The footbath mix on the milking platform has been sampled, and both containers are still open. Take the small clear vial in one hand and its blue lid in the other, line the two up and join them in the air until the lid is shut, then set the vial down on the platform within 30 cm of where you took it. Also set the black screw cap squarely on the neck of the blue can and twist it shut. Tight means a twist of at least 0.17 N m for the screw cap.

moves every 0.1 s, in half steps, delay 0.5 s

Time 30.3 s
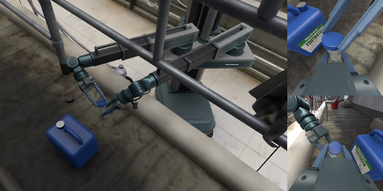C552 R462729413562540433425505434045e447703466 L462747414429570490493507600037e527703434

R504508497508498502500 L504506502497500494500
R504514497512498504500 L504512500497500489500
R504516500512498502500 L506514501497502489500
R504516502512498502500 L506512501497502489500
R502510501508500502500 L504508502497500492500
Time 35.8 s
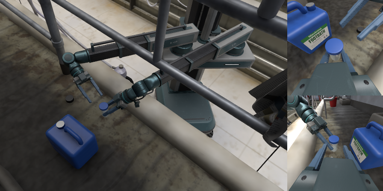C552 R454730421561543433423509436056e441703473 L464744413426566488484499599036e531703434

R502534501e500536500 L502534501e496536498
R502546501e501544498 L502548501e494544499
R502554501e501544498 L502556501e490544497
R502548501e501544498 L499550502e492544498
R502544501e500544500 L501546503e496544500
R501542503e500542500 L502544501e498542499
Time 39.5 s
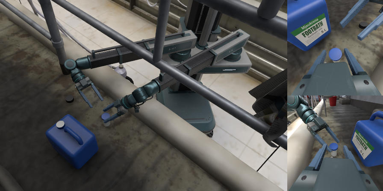C552 R454740421561542433423509436056e440715473 L463755413425565488484499599062e531715434

R492502503504506502500 L505492494501498503500
R478512504507512504500 L511488483503494506500
R460522508513522505500 L519480467503490511500
R443532511520530506500 L528476454504488513500
R433538517522534509500 L534472448506486514500
R425540524522538509500 L538470443505484516500
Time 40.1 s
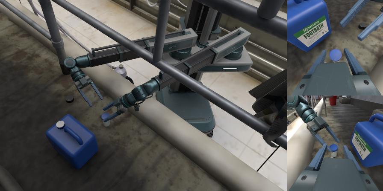C552 R454739421561543433423509436056e441711473 L463753413426566488484499599062e530711434

R424536530522538509500 L540470444505484516500
R424536537521538511507 L544474442506484514500
R429536546521538511500 L551486441503486506500
R436534555523536507512 L562500442499490497500
R440534564526536507500 L572514438495494488500
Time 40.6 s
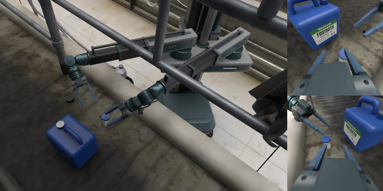C552 R442747424543555429411512456056e439711477 L469749403421559484475493596062e538711428

R444534570526536507514 L580524438493496483500
R449530573525534508500 L583526439495496479500
R455522569523530507500 L579526448497498480500
R467514555517524507500 L560518463498498486500
R479506536511516506500 L540510476498498490500
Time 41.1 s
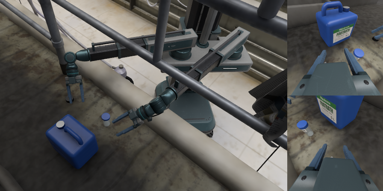C552 R423756433514571431401510490056e439711485 L480745388419553476464487592062e551711419

R491500518 L519504490
hold
hold
R503496499500500500500
L502496501
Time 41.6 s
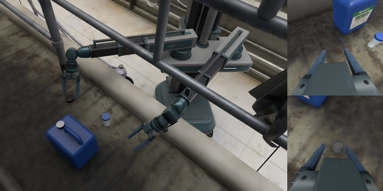C552 R408765453489586449403502524070e440711491 L502752371430565471459497591062e563711409

R502496501
R500500500503500499500
R500508496511500497500
R498518490521500495500
R497522489529500492500
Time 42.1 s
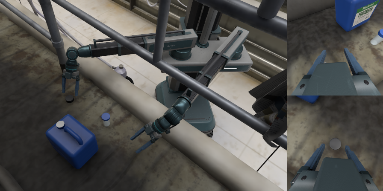C552 R406766455487586452404500527070e440711492 L505753370431566470459499591062e564711407

R497524492534500491500
R498518495534500491500
R500512496534500491500
R501508498531500492500
R502502501526498493500
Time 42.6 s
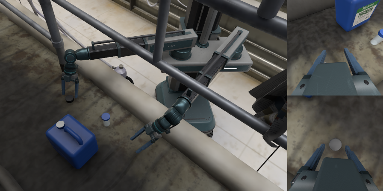C552 R406769454490592462404500527070e438711487 L505753370431566470459499591062e564711407

R502498501521500495500
R502496501513500496500
hold
R502496501500500500500
hold
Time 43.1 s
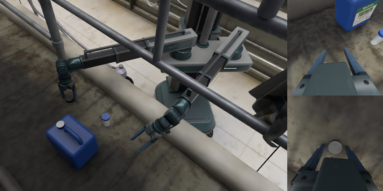C552 R405774452498600492404500527070e431711468 L505753370431566470459499591062e564711407

R499496502500500500473
hold
R502496501
hold
R502494501
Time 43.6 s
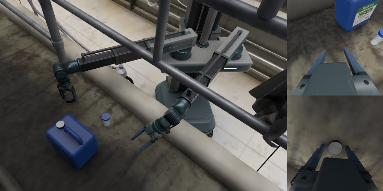C552 R405775452500600500404500527070e429711462 L505753370431566470459499591062e564711407

hold
hold
hold
R502494501499500502495
hold
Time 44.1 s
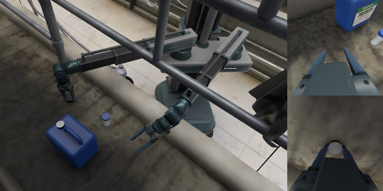C552 R405775452500600500404500527047e429712462 L505753370431566470459499591062e564712407

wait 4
R502492501 L502494501
R502484501e496490500 L502486501e497490501
R501472503e496478500 L501474503e497478501
R501462503e496468500 L501462503e497468501
R501452503e496462500 L502454501e499462502
R502444501e496456500 L502444501e502456501
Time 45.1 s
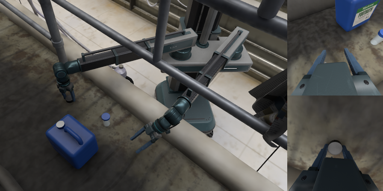C552 R405775452500600500404500527047e429712462 L505753370431566470459499591062e564712407

R502438501e496456500 L502438501e503456504
R502438501e496456500 L502442501e503456504
R502440501e496458500 L502448501e499458502
R500438500e496458500 L502448501e499458502
R502438501e496458500 L501446503e499458502
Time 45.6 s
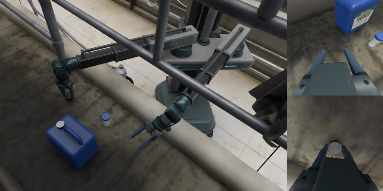C552 R405768452500600500404500527047e429705463 L505746370431566470459499591062e564705408

R502440501e496456500 L501448503e499456502
R501438503e496458500 L502446501e499458502
R501440503e496458500 L502446501e499458502
R502438501e496458500 L504446502e499458502
R502438501e496458498 L501446503e499458502
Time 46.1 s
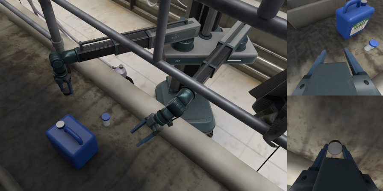C552 R405755452500600500404500527047e429692462 L505733370430565470459499591062e564692408

R502440501e496458500 L502448501e497458501
R502440501e496458500 L502448501e497458501
R502438501e496458500 L502446501e499458502
R501442503e496456500 L501448503e497456501
R501448503e496458500 L503458504e494458499
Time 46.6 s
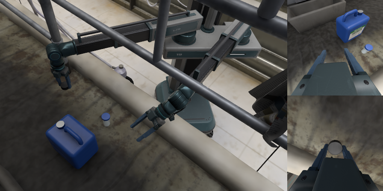C552 R405743452500600500404500527047e429680463 L505720370430565469459499591062e565680408

R502462501e496466500 L502468501e494466499
R502478501e496484498 L502482501e496484500
hold
hold
R501496489500508500500
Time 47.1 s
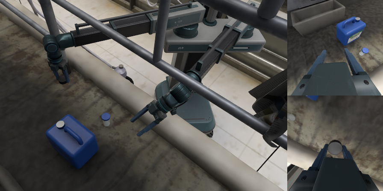C552 R405731452500600500404500527047e429667462 L505709370430565469459499591062e564667408

R500496473500516500500
R500496448500528500500 L502496501
R498494429500538500500
R501494415500544500500
R503494411498548499500
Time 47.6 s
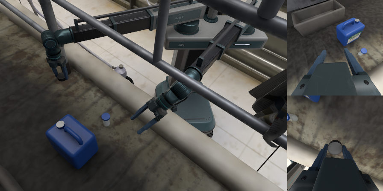C552 R405726452500600500404500527047e429662462 L505704370431566470459499591062e564662408

R504494410498548499500
R506494411498548499500
R511494409500548500500
R513494410500548500500
R516494413500546500500
